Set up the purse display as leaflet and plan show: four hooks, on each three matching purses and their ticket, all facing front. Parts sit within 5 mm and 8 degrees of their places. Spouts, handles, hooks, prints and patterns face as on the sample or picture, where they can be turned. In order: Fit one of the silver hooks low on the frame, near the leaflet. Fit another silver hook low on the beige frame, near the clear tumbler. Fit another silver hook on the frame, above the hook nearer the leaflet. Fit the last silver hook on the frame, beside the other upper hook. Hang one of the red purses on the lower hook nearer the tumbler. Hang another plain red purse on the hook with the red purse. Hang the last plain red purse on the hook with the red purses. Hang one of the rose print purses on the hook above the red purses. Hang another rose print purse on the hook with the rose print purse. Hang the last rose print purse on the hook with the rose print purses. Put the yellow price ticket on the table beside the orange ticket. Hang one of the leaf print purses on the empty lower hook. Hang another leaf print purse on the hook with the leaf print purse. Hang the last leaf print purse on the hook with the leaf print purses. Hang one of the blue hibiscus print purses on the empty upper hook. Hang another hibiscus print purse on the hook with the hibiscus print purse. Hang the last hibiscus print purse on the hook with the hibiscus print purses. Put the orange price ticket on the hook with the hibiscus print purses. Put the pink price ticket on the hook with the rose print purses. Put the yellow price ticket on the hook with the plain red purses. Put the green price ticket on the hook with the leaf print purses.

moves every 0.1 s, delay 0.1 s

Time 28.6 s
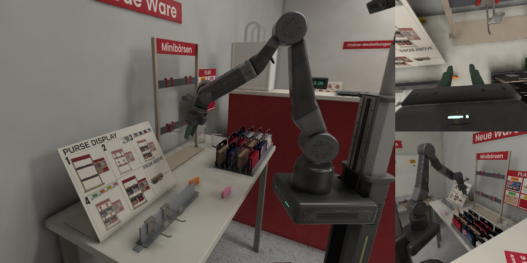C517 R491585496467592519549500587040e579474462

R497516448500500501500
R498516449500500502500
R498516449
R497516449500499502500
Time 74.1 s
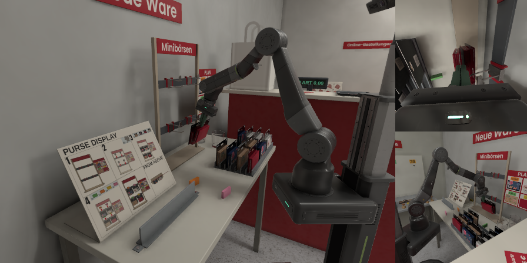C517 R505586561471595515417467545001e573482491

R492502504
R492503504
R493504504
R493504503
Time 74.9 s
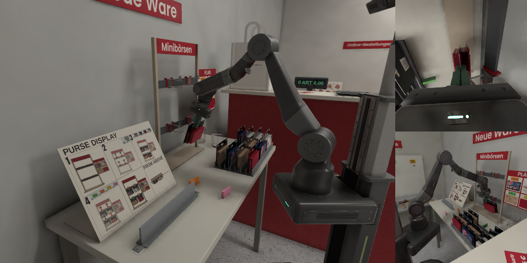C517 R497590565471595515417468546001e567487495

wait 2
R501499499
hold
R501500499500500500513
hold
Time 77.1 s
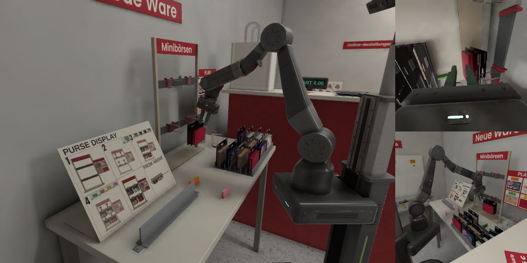C517 R513583550476596513416473546030e580477484

R545509472497500495500
R545509472497500494500
R544509473497500494500
R544509473497500494500
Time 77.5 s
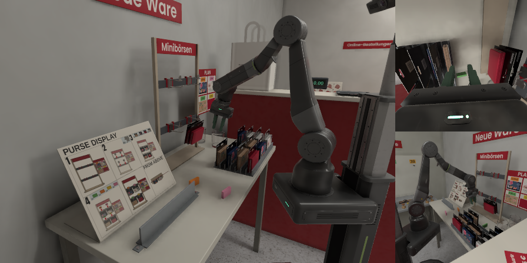C517 R532587539484598509414482547030e589473478

R544509472497500494500
R544509472497500494500
R544509473497500494500
R544509473497500494500
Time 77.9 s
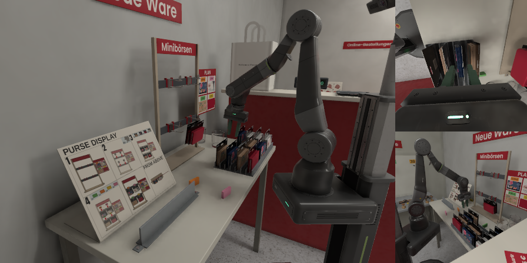C517 R551591527492600504413491548030e599470471

R542509474497500495500
R539508476497500495500
R529506482498500496500
R518504488499500497500
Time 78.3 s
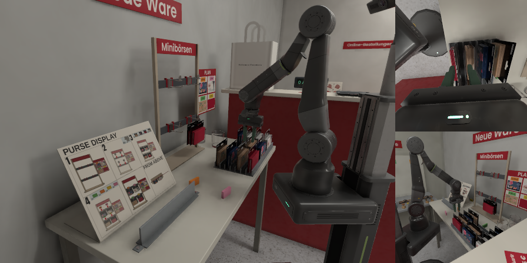C517 R568595517499600501412498548030e606468466

R508501494
R503500498
hold
hold
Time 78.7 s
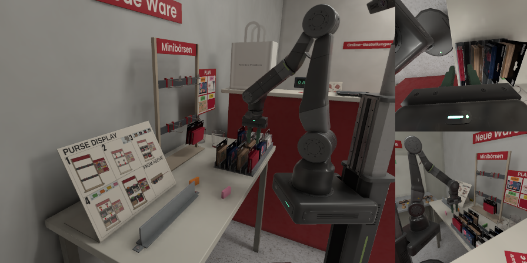C517 R570595516500600500412500548030e607468465

hold
hold
R499500499
R498501500
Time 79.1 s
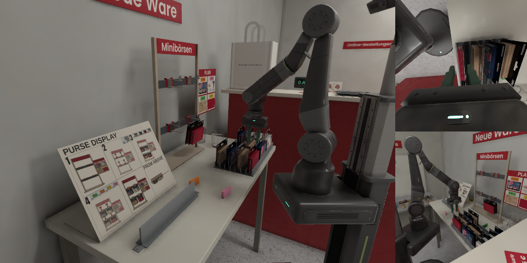C517 R570595515500600500412500548030e607468465

hold
hold
hold
hold
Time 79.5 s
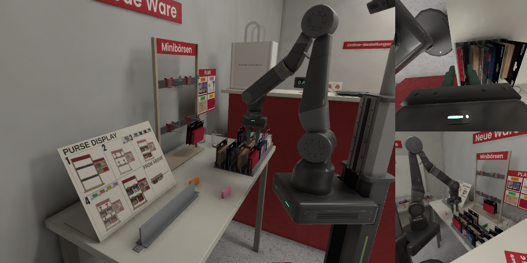C517 R569595516500600500412500548030e606468466

hold
hold
hold
hold
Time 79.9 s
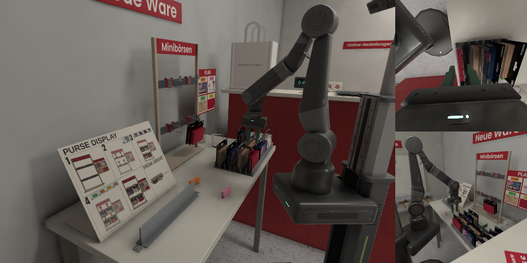C517 R569595516500600500412500548030e606468466

R500504501500500500488
R499509502
R498515504
R498520504
R498523503
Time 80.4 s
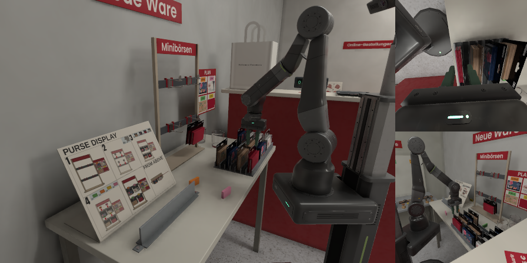C517 R569600517500600500412500548018e600469471

R499521501
R500515500
R501508499
R501504499
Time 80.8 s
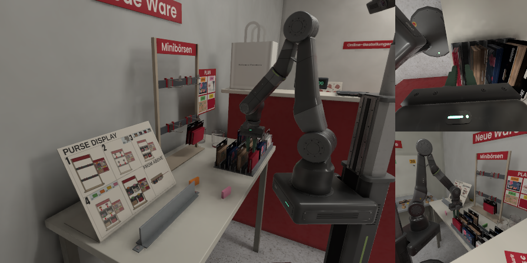C517 R568609518500600500412500548018e594471476

hold
R500500499
R500499499500500500482
hold
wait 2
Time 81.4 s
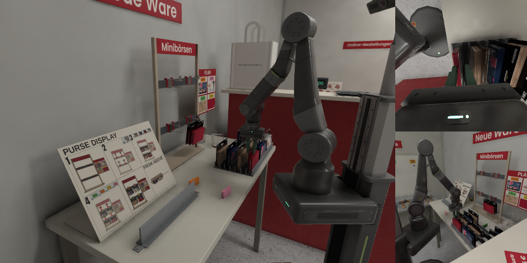C517 R568609518500600500412500548018e593472476

hold
hold
hold
hold
R500496499
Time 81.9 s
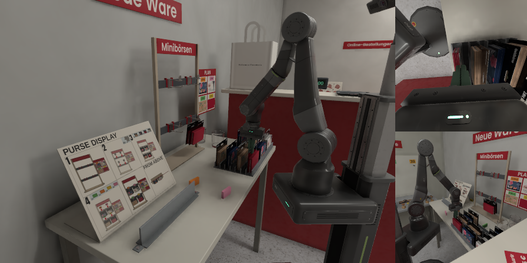C517 R568609518500600500412500548001e593472476

R500491499
R500483499
R500475499
R500466500500500501500
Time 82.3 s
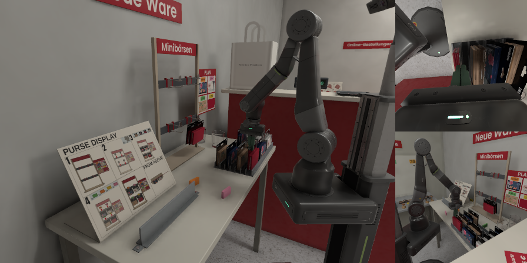C517 R568602518500600500412500548001e600470471

R500460500501500502500
R500454500502500503500
R498450500502499504500
R494453504502500504500
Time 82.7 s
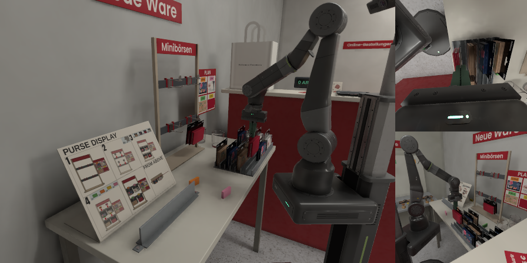C517 R568583518495600502412495548001e615467459

R488461510502500504500
R476474519502500504500
R466485527503500504500
R460493531503500504500
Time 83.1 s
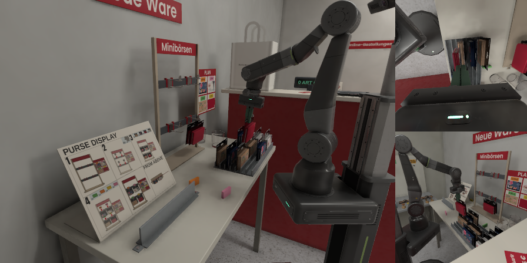C517 R559570526489599506413488547001e615467459

R458497531502500505500
R457503530502500505500
R457509529503500505500
R457515527503500505500
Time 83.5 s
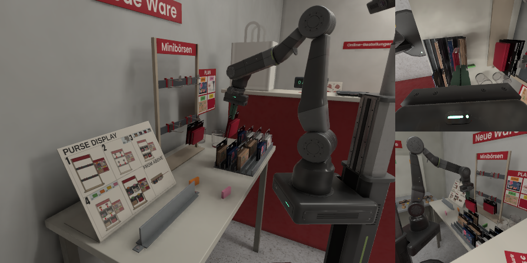C517 R540571539483598509414480547001e601469471

R458518525503500505500
R458519525503500504500
R458519525503500504500
R458518524503500505500
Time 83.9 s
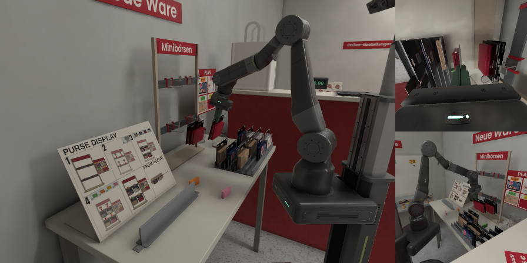C517 R521580551477596513415474546001e585475482

R462516521503500505500
R472512515502500504500
R483507509
R493502504
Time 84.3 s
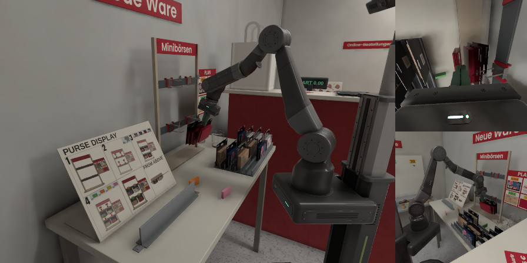C517 R508585559472595515417468545001e576481489

hold
hold
hold
hold
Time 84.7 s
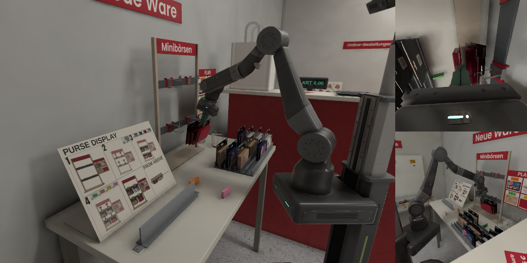C517 R508585559472595515417468545001e575481490

hold
hold
R502499498
hold
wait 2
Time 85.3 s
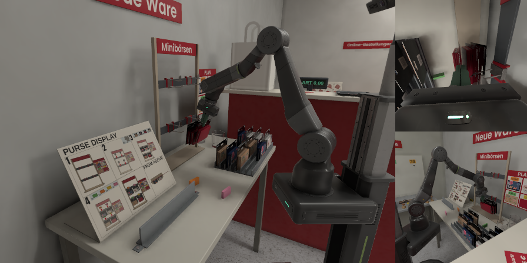C517 R508585559472595515417468545001e575481490

R500499500
R498499501
R495500502
R493500503
R492500504501500501500
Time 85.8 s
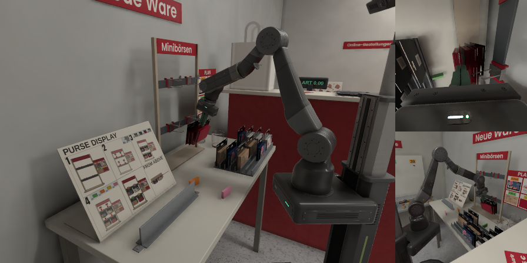C517 R506586560472595515417468545001e574482491

R492501504
R492503504
R492503504
R492503503
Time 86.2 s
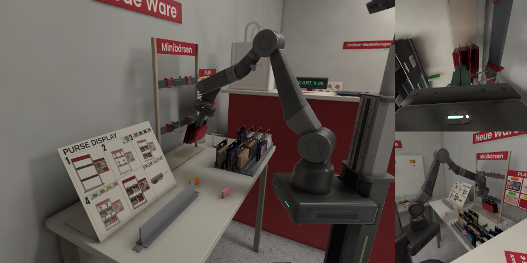C517 R502587562471594516417467545001e571484493

R493504503
R492504504
R493503503
R495501502
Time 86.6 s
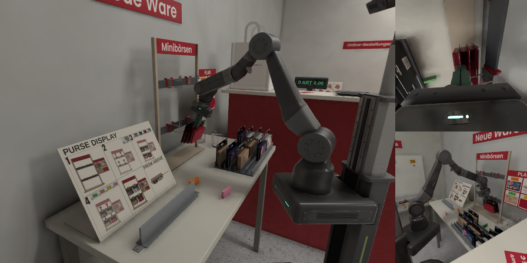C517 R498589564471595516417467545001e567487495

R497499501
hold
hold
R501499499
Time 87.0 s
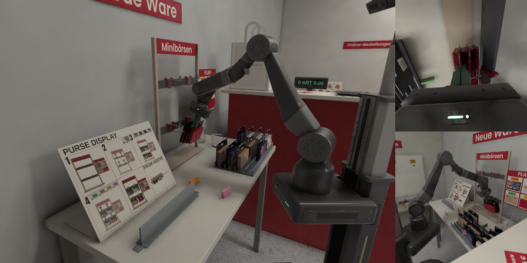C517 R497590565471594516417467545001e567487495

hold
R501499499500500500513
hold
hold
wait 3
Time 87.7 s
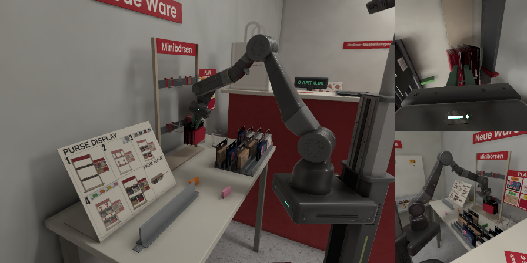C517 R497590565471595516417467545014e567487495

R501496497
R502492494
R502485490
R504480488
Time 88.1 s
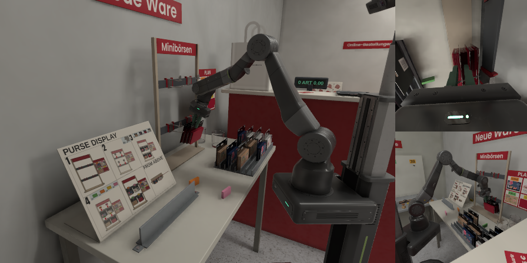C517 R497587563471595516417467545014e568485493

R511481487
R519485490500500499516
R531491501499500498500
R540496512498500497500
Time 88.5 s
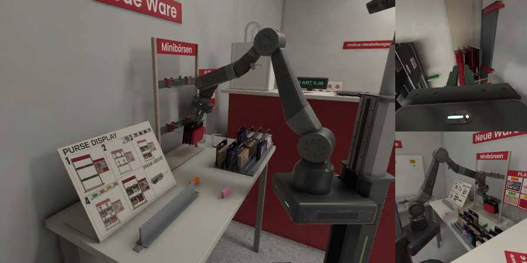C517 R503580559472595516417468545014e575481489

R545499519497500496500
R546500522497500495500
R547502523498500495500
R547504524498500495500
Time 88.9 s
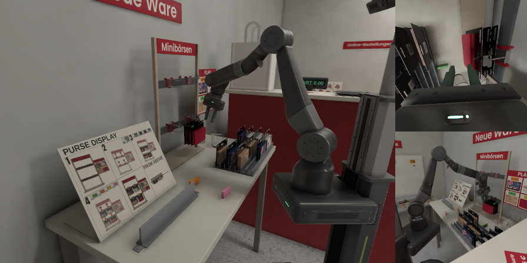C517 R522580568478597512415475546030e582480494

R547507524498500495500
R546510523498500495500
R546512523497500495500
R546512524497500495500
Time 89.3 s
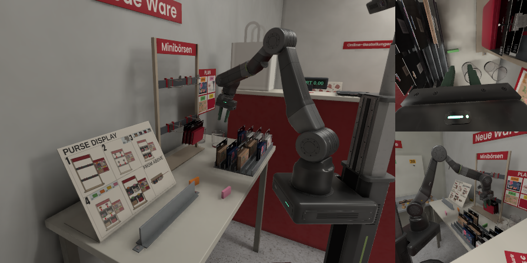C517 R542584579485599508413483547030e586482501

R546511524498500495500
R545511523498500495500
R545511523498500495500
R545511523498500495500
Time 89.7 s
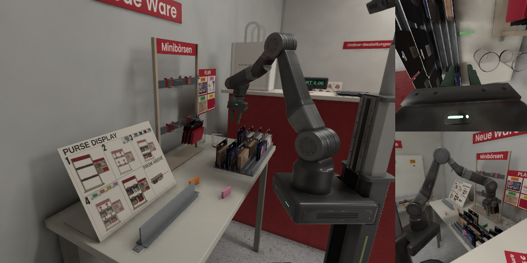C517 R562589590492600504412491547030e590485511

R545511522498500495500
R541510521498500495500
R530507515499501496500
R519504509
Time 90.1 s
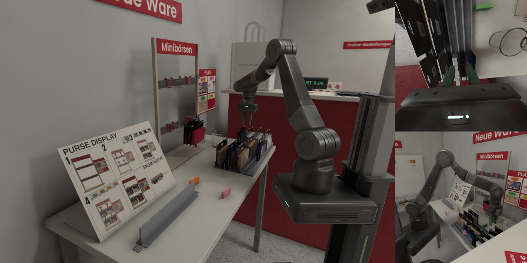C517 R581594599499600500412499548030e594490520

R509502503500500499500
hold
hold
hold
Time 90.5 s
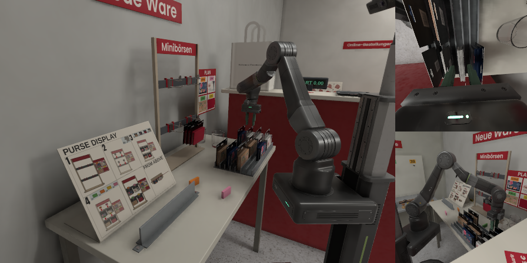C517 R584595601500600500412500548030e595491521

R500499499
hold
R499499499
hold
